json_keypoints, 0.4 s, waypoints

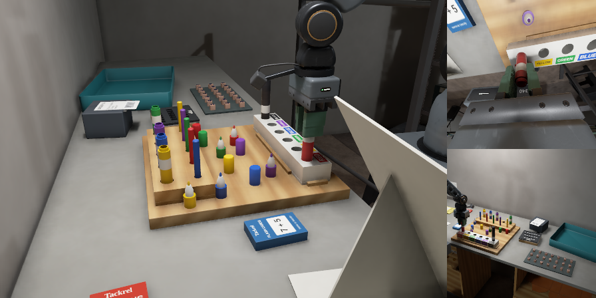R 349 -60 131, 0 0 -100, 7 -100 0, 21. Base. Camera 610 550 386, -14 -90 -42, -99 16 -2
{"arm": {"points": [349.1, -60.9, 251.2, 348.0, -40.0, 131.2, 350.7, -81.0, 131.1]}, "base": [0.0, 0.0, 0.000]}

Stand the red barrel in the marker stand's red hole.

{"arm": {"points": [348.7, -61.0, 227.4, 348.3, -50.7, 107.5, 349.6, -70.6, 107.4]}}
